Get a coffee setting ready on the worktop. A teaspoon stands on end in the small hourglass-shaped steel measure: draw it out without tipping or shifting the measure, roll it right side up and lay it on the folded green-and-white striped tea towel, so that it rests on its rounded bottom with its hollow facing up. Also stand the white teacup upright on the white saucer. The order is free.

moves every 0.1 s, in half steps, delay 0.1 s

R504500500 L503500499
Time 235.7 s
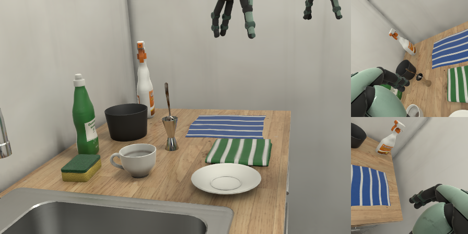C517 R590515498500600500452500588081t513490603i518589604m503590605e658474488 L528517439500600500548500412081t513510603i518411604m503411605e583471442

Le501496492
Le510488476
R503500497 L505498498e514486467
L505498498t500499501i500501501m500502500e513488464
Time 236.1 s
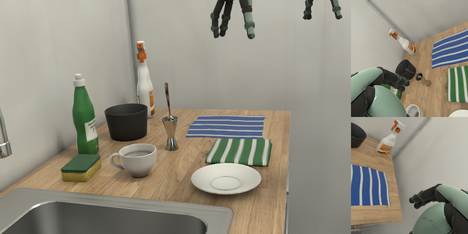C517 R590515498500600500452500588081t513490603i518589604m503590605e658474488 L527517439500600500548500412081t513510603i518411604m503411605e584470440

L500508511500504511500t500490501i500510501m500510500
L492520529501510524500t500489501i500512501m500512500
L488530540500512532500t500486501i500511500m500512500
L487532542499514534500t500488500i500510499m500512500
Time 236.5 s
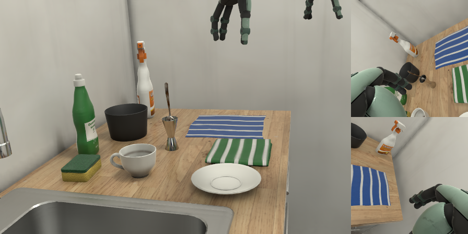C517 R590515497500600500452500588081t513490603i518589604m503590605e657474488 L525521444485599500542507409065t513500605i518423606m504422605e589469437

L486532540499514534500t500488500i500511500m500512500
L487530538501514535500t500488500i500512500m500512500
L487530536502514533500t500488500i500512500m500512500
L487532536500514532500t500490500i500512500m500512500
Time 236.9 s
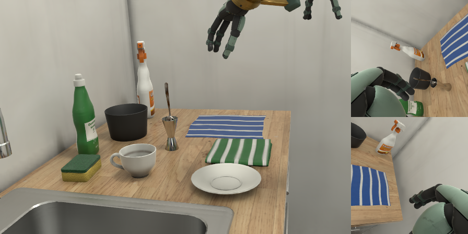C517 R590515498500600500452500588081t513490603i518589604m503590605e657474488 L520528453461592503529515405037t513486605i518436605m504436605e590469438

L487534538499514534500t500490500i500511500m500511500
L488532540499514534500t500492500i500505500m500505500
L488532540501514535500t500496500i500504500m500504500
L486532540501514535500t500500499m500501500
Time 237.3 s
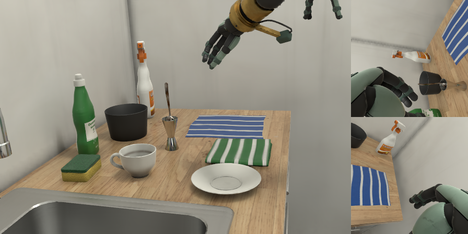C517 R590515497500600500452500588081t513490603i518589604m503590605e657474488 L516535462439579508514520403018t513476605i518445605m504445605e586471443

L484532539501512535500t501493498i500507499m500505499
L484532539501514535500t500499500i500501500m500501500
L483532536499514534500t500492498i500505498m500503499
L483532536499514534500t499501501i500498500m500499500
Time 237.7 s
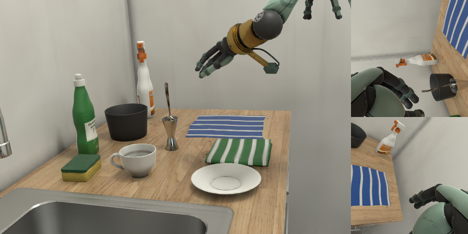C517 R590515498500600500452500588081t513490603i518589604m503590605e657474488 L511542472422561514499522402011t513473604i518449605m504448605e578479454

L485532537501514535500
L485534537501514535500t500503501
L485534537499514534500
L485534537499514534500
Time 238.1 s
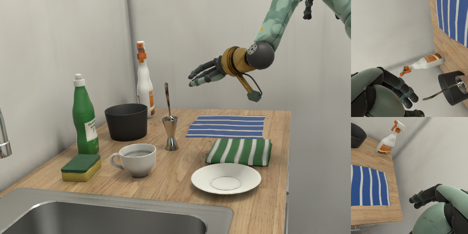C517 R590515497500600500452500588081t513490603i518589604m503590605e657474488 L507549479412542522485519403013t513474604i518448605m504447605e572489461

L484534539499514534500
L484534539502514533500
L486532533501512530500
L488528530499510528500
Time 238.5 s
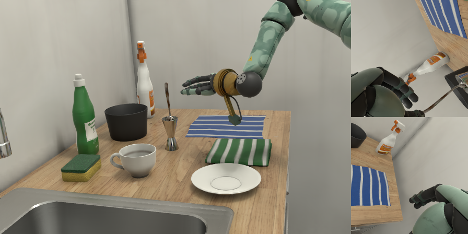C517 R590515498500600500452500588081t513490603i518589604m503590605e658474488 L502556489407516532469513406014t513474604i518448605m504447605e564507467

L492518519499508519500
L501506507
hold
hold
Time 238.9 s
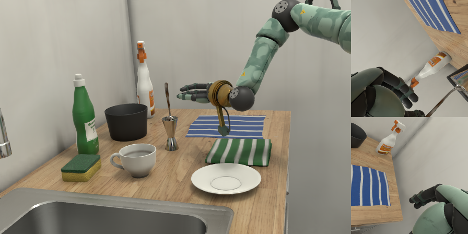C517 R590515497500600500452500588081t513490603i518589604m503590605e658473488 L501559492407508536465509407014t513474604i518448605m504447605e563512468

hold
hold
hold
L505498498
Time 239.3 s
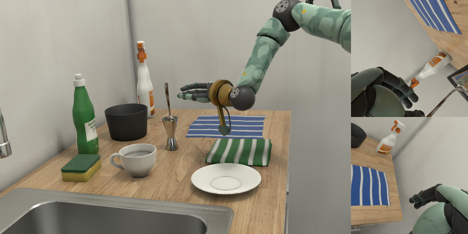C517 R590515497500600500452500588081t513490603i518589604m503590605e658474488 L501559492407509536465509407014t513474604i518448605m504447605e563512468

hold
hold
L482502506502500501500
L462504515
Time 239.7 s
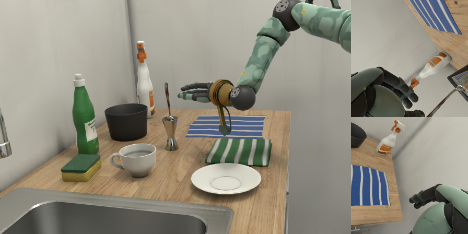C517 R590515497500600500452500588081t513490603i518589604m503590605e658474488 L500558492407509536465510407014t513474604i518448605m504447605e563512468

L459504516
L469502513
L486500514
L502498512
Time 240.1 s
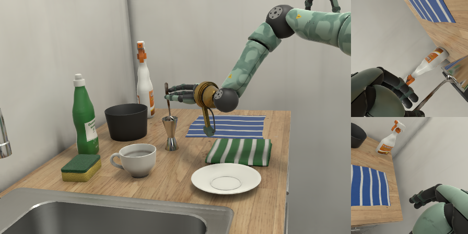C517 R590515497500600500452500588081t513490603i518589604m503590605e657474488 L492560496407508536465510407014t513474604i518448605m504447605e559515466

L508496507
hold
hold
hold
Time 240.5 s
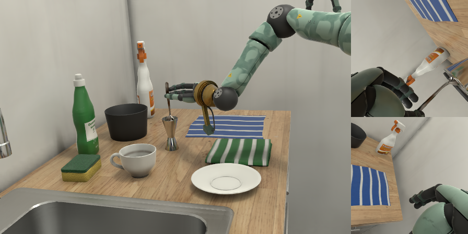C517 R590515498500600500452500588081t513490603i518589604m503590605e658473488 L492559498407508536465510407014t513474604i518448605m504447605e559515466

hold
hold
Lt500495500i500504500m500505500
hold
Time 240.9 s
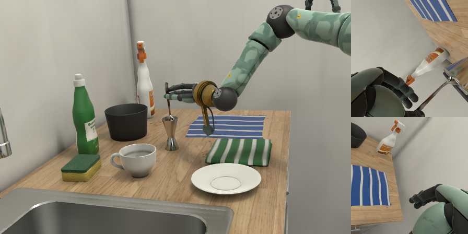C517 R590515497500600500452500588081t513490603i518589604m503590605e658474488 L492559497407508536465510407014t513474604i518448605m504447605e559515466

Lt500495500
Lt500495500i500504500m500505500
Lt500496500i500504500m500505500
Lt500496500i500504500m500505500
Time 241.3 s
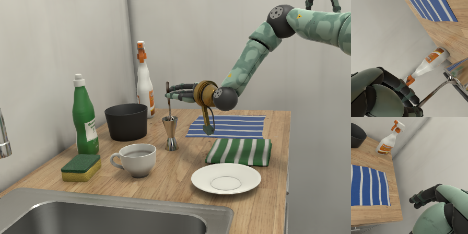C517 R590515497500600500452500588081t513490603i518589604m503590605e658473488 L492559498407508536465510407001t513468605i518453605m504454605e559515466

Lt499500500i500505500m500501500
Lt500496499i500501500m500501499
Lt501492497i500503498m500502498
Lt501491497
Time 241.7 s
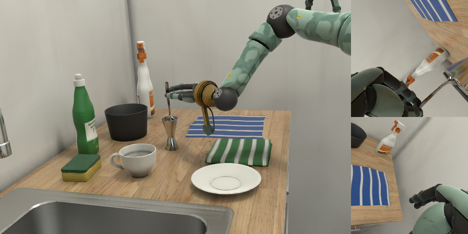C517 R590515497500600500452500588081t513490603i518589604m503590605e658474488 L492559498407508536465510407000t512468605i518455606m503455605e559515466

L503498497499500502500t501491497i499504498m500504499
hold
L503494499t501493498
L503490499
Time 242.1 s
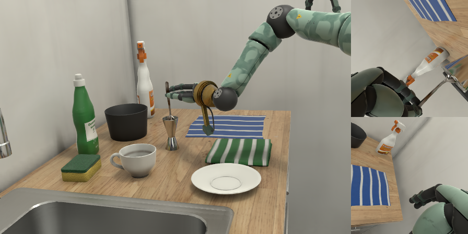C517 R590515497500600500452500588081t513490603i518589604m503590605e658474488 L492559497407508536465509407000t513466604i517455605m503456606e559515466

L505490498
hold
L503496499
L503498499
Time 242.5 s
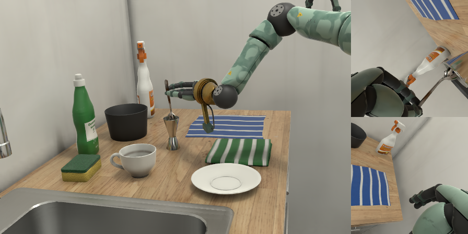C517 R590515497500600500452500588081t513490603i518589604m503590605e658473488 L492558497407508536465509407000t513466605i517455605m503456606e560514466

hold
L504484500
L504458500
L509446495502500496500
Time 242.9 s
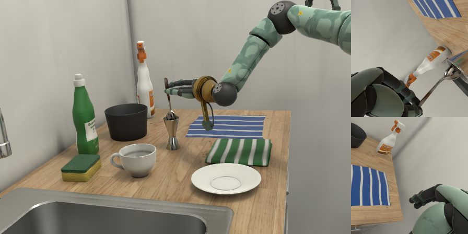C517 R590515497500600500452500588081t513490603i518589604m503590605e658474488 L492555498407508536465509407000t513466605i517455605m503456606e560513466

L518446488507500488500
L526460485515500480500
L529480482517502475500
L532496481518502471500
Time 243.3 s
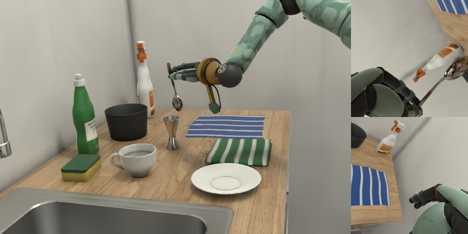C517 R590515497500600500452500588081t513490603i518589604m503590605e658473488 L496546495408516537467520408000t513466605i517455605m503456606e563503465

L532502479519500469500
L532502479518500471500
L532504479518502471500t500492498
L532508479518502471500
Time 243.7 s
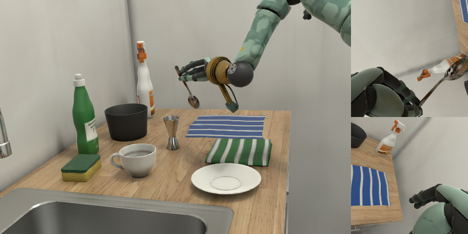C517 R590515497500600500452500588081t513490603i518589604m503590605e657474488 L502547491414531541473540412000t513466605i517455605m503456606e563497462

L532512479518502471500
L532518479518502471500
L532524479518500471500
L532530479518500471500
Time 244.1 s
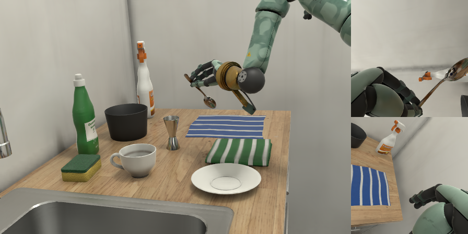C517 R590515497500600500452500588081t513490603i518589604m503590605e658474488 L510552486424545548485559421000t513466605i517455605m503456606e558496457

L531534478518502471500
L531538478518502471500
L532544479519502469500
L532550479518502471500e455544473
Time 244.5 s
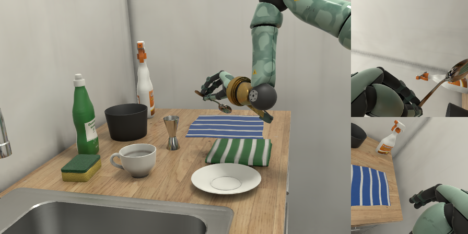C517 R590515497500600500452500588081t513490603i518589604m503590605e658474488 L517561482436553556500572431000t513466605i517455605m503456606e551503454

L531552478517502470500e450546458
L531554478517502470500e451550450
L532554479518502471500e457556448
L530554480518502473500e465558449
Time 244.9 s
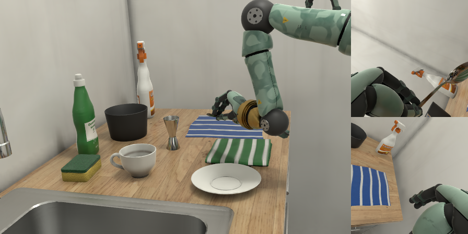C517 R590515497500600500452500588081t513490603i518589604m503590605e658473488 L523571478448557563514579440000t513466605i517455605m503456606e542511446

L527552483514502476500e475562451
Re493504501 L520550489509502484500e483554456
L511546494503502493500e491546468
L505538498e497536481
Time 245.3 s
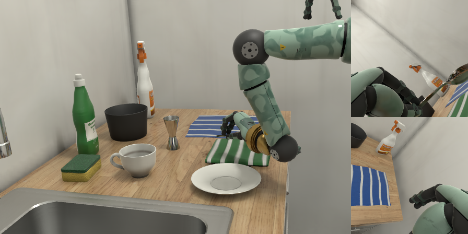C517 R590515497500600500452500588081t513490603i518589604m503590605e658473488 L528584475457558569526581448000t513466605i517455605m503456606e536527434

L504528500501500498500e499524491
L503516499e500516494
L503506497t499492497e500506496
hold
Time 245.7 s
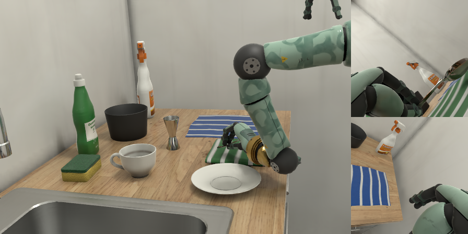C517 R590515498500600500452500588081t513490603i518589604m503590605e658474488 L528588475457558569527581448000t513466605i517455605m503456606e536531432

hold
hold
Lt500496498i500502499m500501499
Lt500500501i500501500m500500501
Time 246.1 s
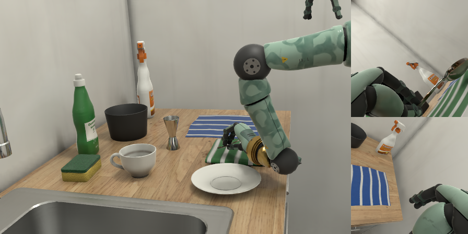C517 R590515497500600500452500588081t513490603i518589604m503590605e658474488 L528588475457558569527581448000t512467605i517455605m503456606e536531432

Lt500501500i500498500m500498500
Lt500502500i500497500m500497500
Lt500503499i500496500m500496499
Lt500507499i500493500m500492500
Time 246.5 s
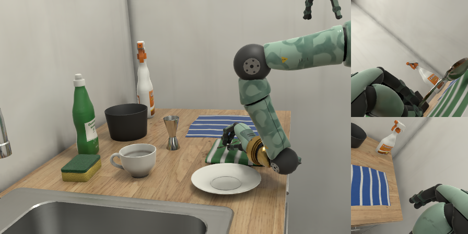C517 R590515497500600500452500588081t513490603i518589604m503590605e658474488 L528588475457558569527581448002t513468605i517453605m503454606e536531432

Li500495500
Lt500504500
hold
hold
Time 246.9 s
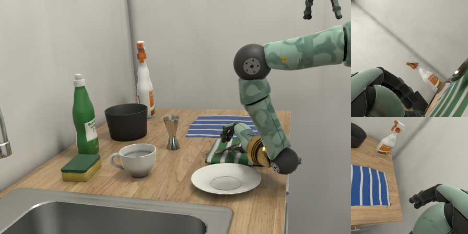C517 R590515497500600500452500588081t513490603i518589604m503590605e658474488 L528588475457558569527581448015t512474605i517447605m503447606e536531432

L502498501493500495500i501500500
L500496504479498487500
L500496504471496482500
L500498504469496481500
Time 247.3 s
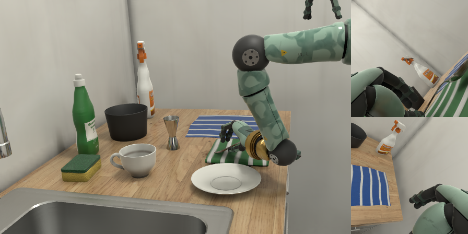C517 R590515497500600500452500588081t513490603i518589604m503590605e658474488 L527588476462570560534571438015t513475605i518447605m503447606e535523432

L500498504470496479500
L498498504472496480500
L498500504471496482500
L498500504469496481500
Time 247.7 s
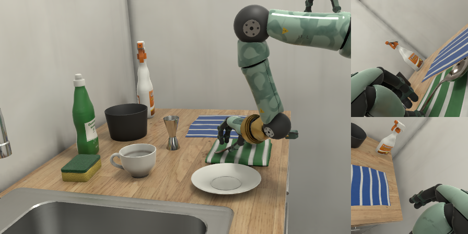C517 R590515497500600500452500588081t513490603i518589604m503590605e658474488 L527589476473587541545549426014t513474605i518447605m503447606e538510434

L498500504470496479500
L498500504470496479500
L501502503469496481500
L501502503471496482500
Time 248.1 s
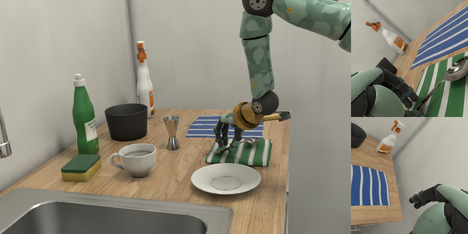C517 R590515497500600500452500588081t513490603i518589604m503590605e658474488 L526590477486597521553526419014t513474605i518447605m503447606e542502438

L501502503472496480500
L502504501470496479500
L503498499476498484500
L507488494
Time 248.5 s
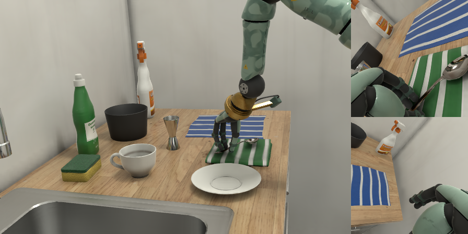C517 R590515498500600500452500588081t513490603i518589604m503590605e658473488 L527590476501600498557497418014t513474605i518447605m503447606e547495442

L502482486498500499500
L489482474
L486488475
L493496486
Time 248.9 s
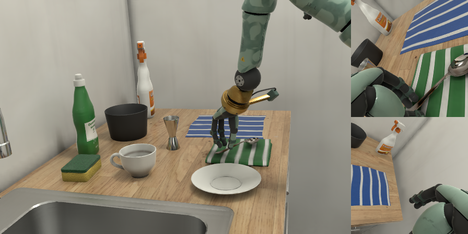C517 R590515497500600500452500588081t513490603i518589604m503590605e658473488 L525587472502600497557496418014t513474605i518447605m503447606e547492437

hold
hold
hold
hold
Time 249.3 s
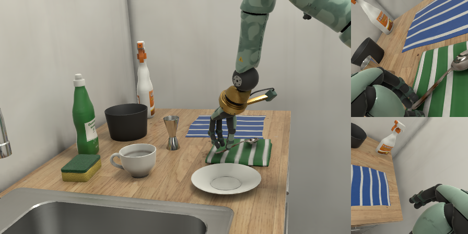C517 R590515498500600500452500588081t513490603i518589604m503590605e658474488 L524587472502600497557496418014t513474605i518447605m503447606e547492437

hold
hold
hold
hold
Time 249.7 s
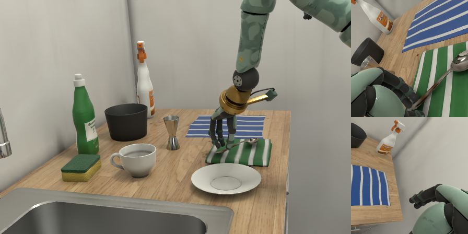C517 R590515497500600500452500588081t513490603i518589604m503590605e658473488 L524587472502600497557496418014t513474605i518447605m503447606e547492436

L504500500
hold
hold
hold
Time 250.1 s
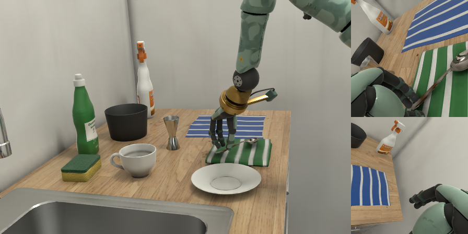C517 R590515498500600500452500588081t513490603i518589604m503590605e658473488 L524587472502600497557496418014t513474605i518447605m503447606e547492437

L501470498
L492444494498502504500
L460448488496506509500
L427464479492510514500
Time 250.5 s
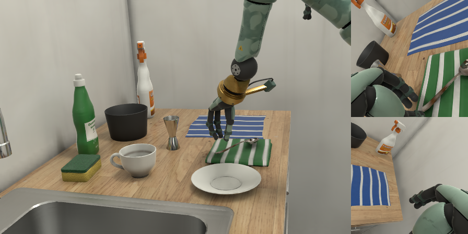C517 R590515498500600500452500588081t513490603i518589604m503590605e658473488 L522580471500600496556497417014t513474605i518447605m503447606e549488434

L407476475492512519500
L400484474492514520500
L400486474492514520500
L403484473492512520500
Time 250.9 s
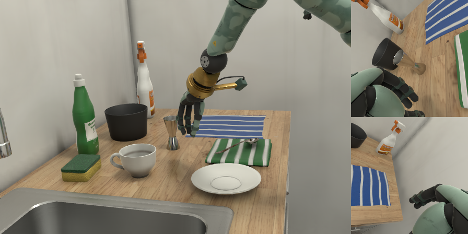C517 R590515497500600500452500588081t513490603i518589604m503590605e657474488 L500575466486599491548498412014t513474605i518447605m503447606e544491422

L410484476492512520500
L420486478492512519500
L437488481496508516500
L457490484497506512500
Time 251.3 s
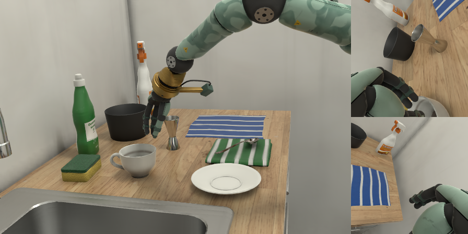C517 R590515497500600500452500588081t513490603i518589604m503590605e658473488 L478572460472595487540499408014t513474605i518447605m503447606e537505414

L480494492
hold
hold
L509496499499500502500
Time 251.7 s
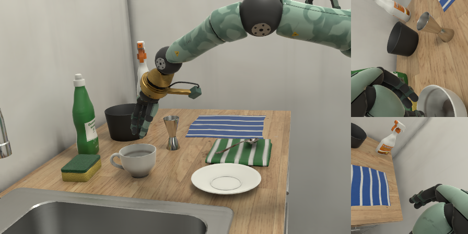C517 R590515497500600500452500588081t513490603i518589604m503590605e658473488 L474571459469594487538499408014t513474605i518447605m503447606e537508413

hold
hold
hold
hold
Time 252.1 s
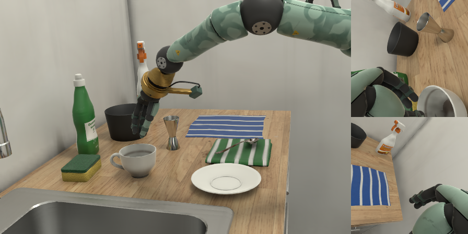C517 R590515497500600500452500588081t513490603i518589604m503590605e658473488 L475571459469594486538499408014t513474605i518447605m503447606e537507414

hold
L508498497
hold
hold
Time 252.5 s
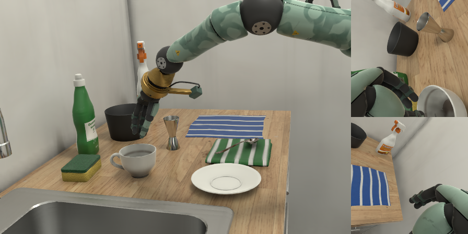C517 R590515497500600500452500588081t513490603i518589604m503590605e658473488 L475571459469594486538499408014t513474605i518447605m503447606e537507413

hold
Lt500506501i500491501m500497500
Lt500525501i500471499m500486501
Lt498542494i500458493m500460495
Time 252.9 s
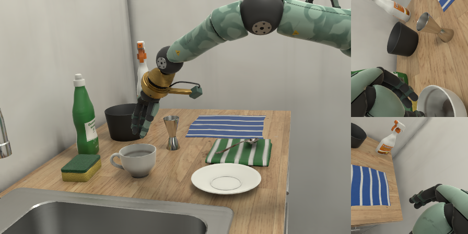C517 R590515497500600500452500588081t513490603i518589604m503590605e658473488 L475571459469594486538499408027t512481606i518438606m503443606e537507413

Lt500546488i499455486m500450487
Lt500536484
Li500481489
Lt501509492i500492494m500490493
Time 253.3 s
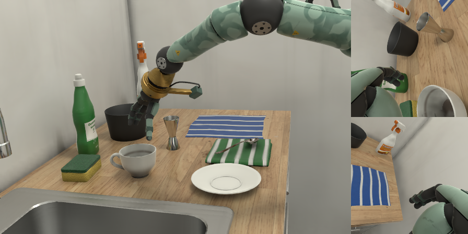C517 R590515497500600500452500588081t513490603i518589604m503590605e658473488 L475571459469594486538499408081t512528593i517394593m503395594e537507413

hold
L507500499t501499501i500505504m500503503
L505516498t500496504i500504504m500504504
L502534496502500501500i500504504
